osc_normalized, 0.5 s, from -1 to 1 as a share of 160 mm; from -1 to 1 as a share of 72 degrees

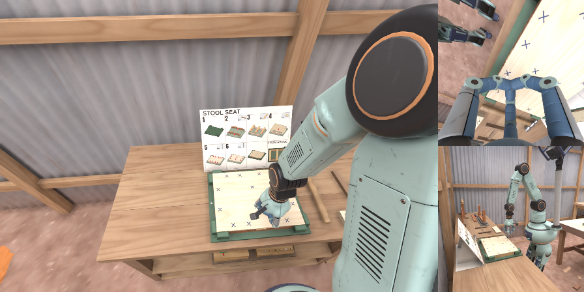R 299 4 903, 0 -1 -100, 100 0 0, 0, tips 0 -5 132, 6 3 132, -7 3 132. Base. Head -5 48. Camera 48 203 1563, 67 -6 -74, -9 -100 0

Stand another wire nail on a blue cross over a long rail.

[0.014, 0.325, -0.284, 0.000, 0.000, 0.000, 0.75, 0.000, 0.000, 0.000, 0.000, 0.000, 0.000, 0.000, 0.000, 0.000, 0.000, 0.000, 0.000, 0.000, 0.000]
